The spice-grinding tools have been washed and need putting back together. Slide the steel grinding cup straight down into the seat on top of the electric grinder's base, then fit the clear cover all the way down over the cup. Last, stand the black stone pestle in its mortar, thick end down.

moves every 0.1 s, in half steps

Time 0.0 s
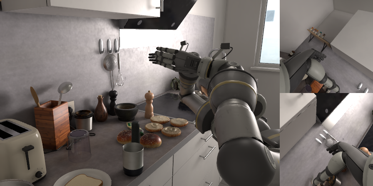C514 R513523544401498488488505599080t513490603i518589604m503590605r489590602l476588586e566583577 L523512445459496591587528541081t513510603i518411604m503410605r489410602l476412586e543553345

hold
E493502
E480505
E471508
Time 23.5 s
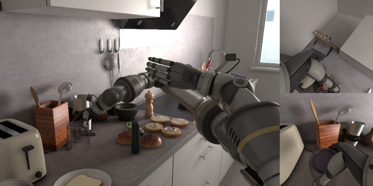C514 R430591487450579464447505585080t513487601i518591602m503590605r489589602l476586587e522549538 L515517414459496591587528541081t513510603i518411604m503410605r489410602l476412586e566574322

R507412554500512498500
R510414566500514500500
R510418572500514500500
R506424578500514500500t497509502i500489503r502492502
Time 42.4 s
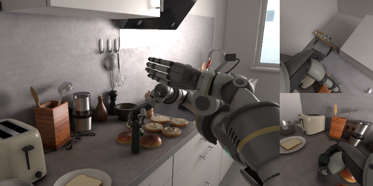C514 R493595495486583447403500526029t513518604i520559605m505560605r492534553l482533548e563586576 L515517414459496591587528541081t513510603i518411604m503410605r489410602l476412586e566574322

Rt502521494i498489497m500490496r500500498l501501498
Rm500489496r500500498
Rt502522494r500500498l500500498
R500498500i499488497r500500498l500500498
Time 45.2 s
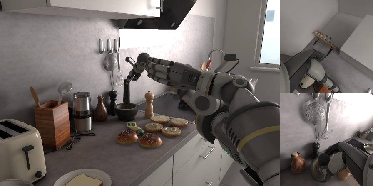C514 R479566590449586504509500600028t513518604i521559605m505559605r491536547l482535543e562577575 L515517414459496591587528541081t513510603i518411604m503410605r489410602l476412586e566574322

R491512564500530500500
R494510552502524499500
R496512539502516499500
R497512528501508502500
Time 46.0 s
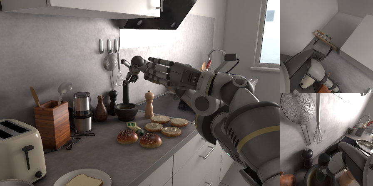C514 R477570604450586514528500596028t513518604i521559605m505559605r491536547l482535543e560575574 L515517414459496591587528541081t513510603i518411604m503410605r489410602l476412586e566574322

R502500499
R502512496499500498500
R504526492498500494500
R503538495
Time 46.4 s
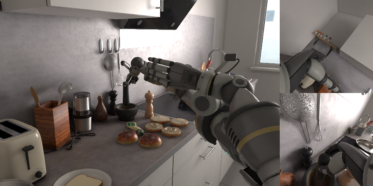C514 R477574604452587514528500596028t513518604i521559605m505559605r491536547l482535543e560577575 L515517414459496591587528541081t513510603i518411604m503410605r489410602l476412586e566574322

R502544499
R500540500
R502532499
R502528499
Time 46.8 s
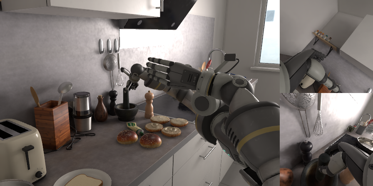C514 R477583604453587514528500596028t513518604i521559605m505559605r491536547l482535543e562583576 L515517414459496591587528541081t513510603i518411604m503410605r489410602l476412586e566574322

R502526499
R502520499
R502514499
R502512499
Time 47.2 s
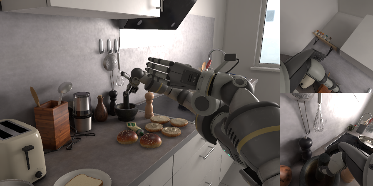C514 R477588603453587513528500596028t513518604i521559605m505559605r491536547l482535543e563586576 L515517414459496591587528541081t513510603i518411604m503410605r489410602l476412586e566574322

R500510500
hold
hold
hold
Rt504524492i498487496m499489496
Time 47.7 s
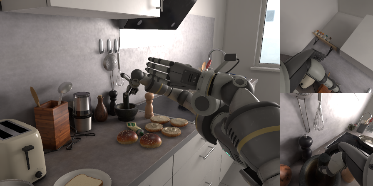C514 R477590604453587514528500596028t514518604i521559605m505559605r491536547l482535543e563587576 L515517414459496591587528541081t513510603i518411604m503410605r489410602l476412586e566574322

R502500499t503517496i498491498m499492498
Rt501506499i499497499m500497499
Rt499500500i501500500m501500500
Rt499500500i501500500m501501500
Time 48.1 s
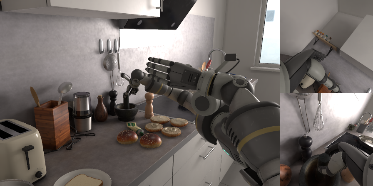C514 R477590603453587514528500596031t514517605i520560605m505560605r491536547l482535543e563587576 L515517414459496591587528541081t513510603i518411604m503410605r489410602l476412586e566574322

Rt499500500i500501500
Rm500501500
Rt500498500i500503500m500503500
Rt500493500i500507500m500507500r500500501l500500501
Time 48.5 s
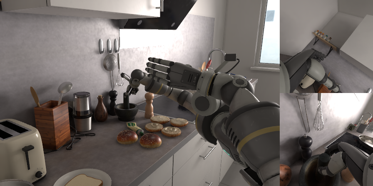C514 R477590603453587514528500596034t513516605i521562605m505562605r491536547l482535543e563587576 L515517414459496591587528541081t513510603i518411604m503410605r489410602l476412586e566574322

Rt500491500i499509500m500510500r500497503l501498502
Rt499492500i499509500m500510500r500498505l500498504
Ri499505500m500505500r500499503l500499502
Ri500502500r500500502l500500502
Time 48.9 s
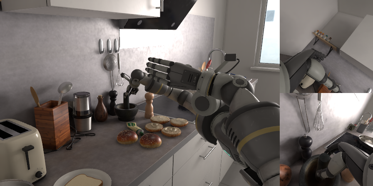C514 R477590603453587514528500596054t513506605i520573605m505573605r492534552l482533547e563587576 L515517414459496591587528541081t513510603i518411604m503410605r489410602l476412586e566574322

Rr500500502
Rl500500501
Rr500500502l500500501
Rr500500502l500500501
Rl501500501
Rl501500501
Rr500500501l500500501
Rl500500501
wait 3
Re500502500
Re500502500
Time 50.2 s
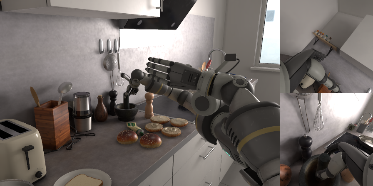C514 R477590603453587514528500596054t512506605i520573605m505573605r492534556l482533550e563587576 L515517414459496591587528541081t513510603i518411604m503410605r489410602l476412586e566574322

Re500502500
Re500500500
Re500500500
Re500502500
Re500502500 Le507498499
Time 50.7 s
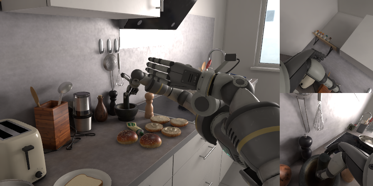C514 R477590603453587514528500596054t512506605i520573605m505573605r492534556l482533550e563588576 L515517414459496591587528541081t513510603i518411604m503410605r489410602l476412586e565575322

Re451584481 Le507498499
Re437602474
Re420604465
R474496478e409590459
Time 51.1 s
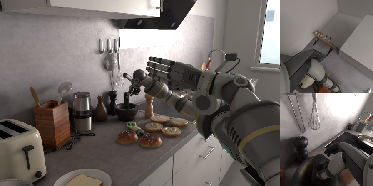C514 R480591606453587514529501596055t512505605i520573605m505573605r492534556l482533550e560598575 L515517414459496591587528541081t513510603i518411604m503410605r489410602l476412586e567574322

Re412574456
R486490486e435550463
Re457536470
Re463530471
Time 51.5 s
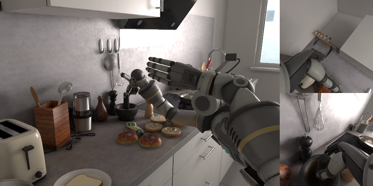C514 R477589603453587513527500596054t512505605i520573605m505573605r492534556l482533550e545610567 L515517414459496591587528541081t513510603i518411604m503410605r489410602l476412586e566574322

Re462528469
Re462526467
R500502500
hold
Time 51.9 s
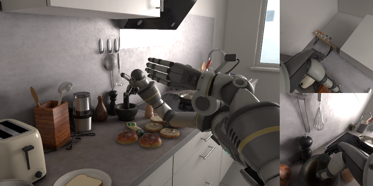C514 R477589603453587514528500596054t512505605i520573605m505573605r492534556l482533550e541613564 L515517413459496591587528541081t513510603i518411604m503410605r489410602l476412586e566574322

hold
hold
hold
hold
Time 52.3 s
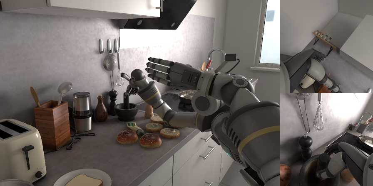C514 R477590603453587514528500596054t512505605i520573605m505573605r492534556l482533550e542613564 L515517413459496591587528541081t513510603i518411604m503410605r489410602l476412586e566574322

hold
hold
Re522482518
Re544466534
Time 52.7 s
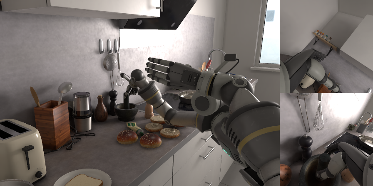C514 R477590603453587514528500596054t512505605i520573605m505573605r492534556l482533550e543612565 L515517414459496591587528541081t513510603i518411604m503410605r489410602l476412586e566574322

Re548458536
R500498500e547454531
Re546450527
Re543446524
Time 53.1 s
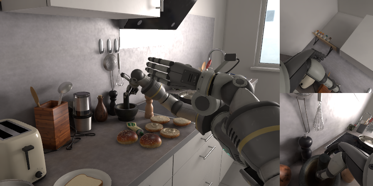C514 R477589604453587514528500596054t512505605i520573605m505573605r492534556l482533550e554602572 L515517414459496591587528541081t513510603i518411604m503410605r489410602l476412586e566574322

Re539446519
Re533450514
hold
Re507490502
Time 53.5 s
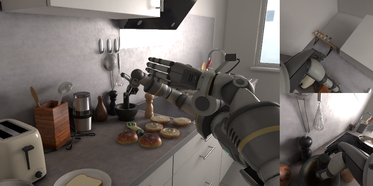C514 R477589604453587514528500596054t512505605i520573605m505573605r492534556l482533550e560592575 L515517414459496591587528541081t513510603i518411604m503410605r489410602l476412586e566574322

hold
hold
hold
R507480496
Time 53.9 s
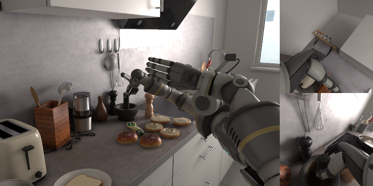C514 R477589603453587513528500596054t512505605i520573605m505573605r492534556l482533550e561592576 L515517414459496591587528541081t513510603i518411604m503410605r489410602l476412586e567574322

R516458494
R522438495499498498500
R520432496499494496500
R517422496499490493500
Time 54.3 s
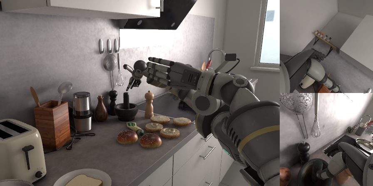C514 R482576602454588512525500597054t512505605i520573605m505573605r492534556l482533550e564580576 L515517414459496591587528541081t513510603i518411604m503410605r489410602l476412586e567574322

R513418497498488491500
R509428495498488491500
R505452496498490494500
R503478500
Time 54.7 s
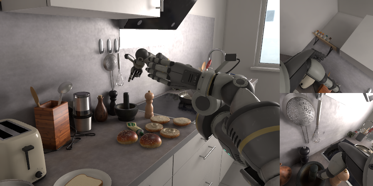C514 R484562601458591507517500599054t512505605i520573605m505573605r492534556l482533550e567563573 L515517414459496591587528541081t513510603i518411604m503410605r489410602l476412586e567574322

R501492502
hold
R500500500
hold
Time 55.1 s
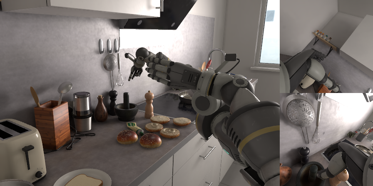C514 R484562602458591507517500599054t512505605i520573605m505573605r492534556l482533550e567562573 L515517414459496591587528541081t513510603i518411604m503410605r489410602l476412586e567574322

hold
hold
R501502502
hold
hold
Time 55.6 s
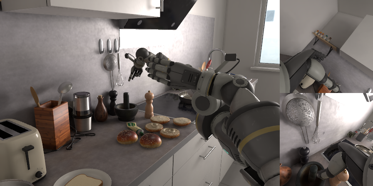C514 R484562602458591507517500599054t512505605i520573605m505573605r492534556l482533550e567563573 L515517414459496591587528541081t513510603i518411604m503410605r489410602l476412586e566574322

hold
hold
hold
hold
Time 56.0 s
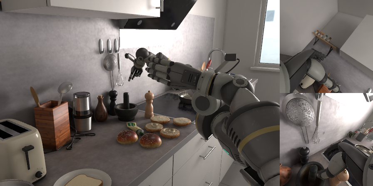C514 R484562602458591507517500599054t512505605i520573605m505573605r492534556l482533550e567563573 L515517414459496591587528541081t513510603i518411604m503410605r489410602l476412586e566574322

hold
hold
hold
hold
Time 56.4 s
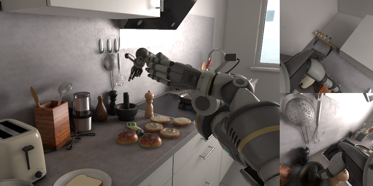C514 R484562602458591507517500599054t512505605i520573605m505573605r492534556l482533550e567563573 L515517414459496591587528541081t513510603i518411604m503410605r489410602l476412586e566574322

done
